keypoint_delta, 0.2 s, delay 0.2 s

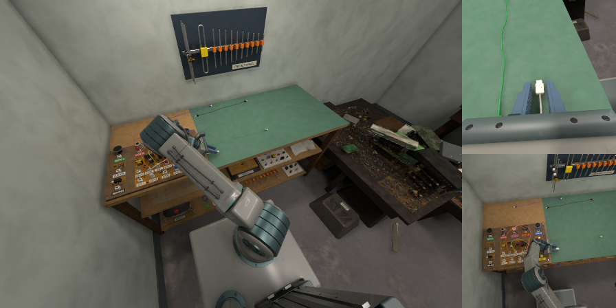R -100 719 605, 72 66 22, 30 0 -95, 23. Base. Camera 746, 0 78 62, 100 0 0

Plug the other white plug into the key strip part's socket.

R503508500500500500500500500
